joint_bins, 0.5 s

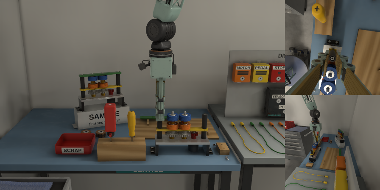R joints -17 49 109 -1 21 -42, 731 218 136, 0 -1 -100, 87 -49 0, 19. Torso joints 328. Camera -236 840 563, 84 -47 -29, -49 -87 0

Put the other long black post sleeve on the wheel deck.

128 130 127 129 127 127 49 128
